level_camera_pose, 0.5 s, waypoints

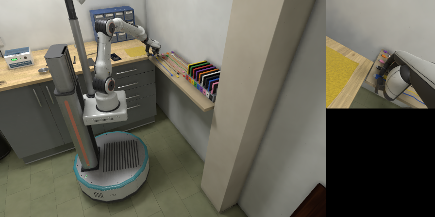R -96 808 1802, -3 99 15, 89 -4 45, 1, tips 24 50 155, 26 81 157, 9 64 89, -14 60 80, -31 60 73. Base. Camera 1728, -1 61 79, 100 1 0
R476702701497599515589496545001t500500500i500500500m500500500r500500500l500500500 B500500500

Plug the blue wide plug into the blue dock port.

R476693699498599516590495544000t502511494i503489495r499502499l501499501
